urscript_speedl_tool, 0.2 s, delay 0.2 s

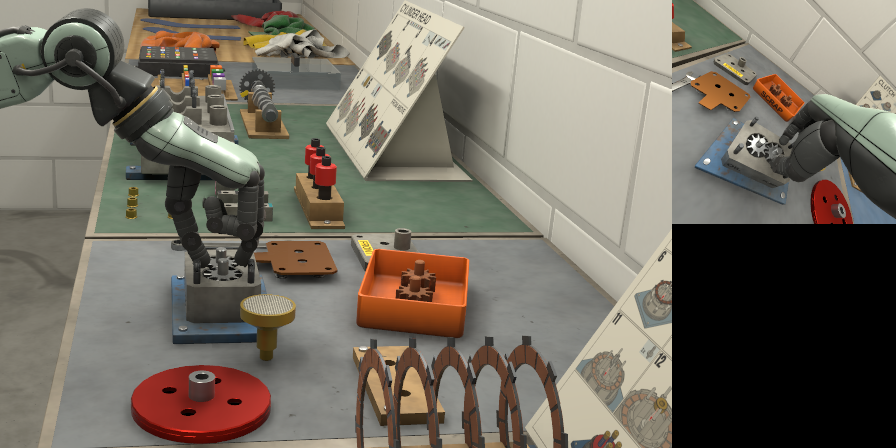R -104 372 1013, 8 100 1, 99 -8 9, 13, tips 19 32 149, 21 77 150, 8 53 85, -13 50 76. Camera 452, 2 31 95, 100 -5 0

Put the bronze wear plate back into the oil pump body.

speedl(in_tool([0.106, 0.062, -0.041, 0.00, 0.00, 0.00]), a=5)
rq_move(233)
set_thumb([0.000, 0.011, -0.001])
set_index([0.000, 0.000, 0.000])
set_middle([0.000, 0.000, 0.000])
set_ring([0.000, 0.000, 0.000])
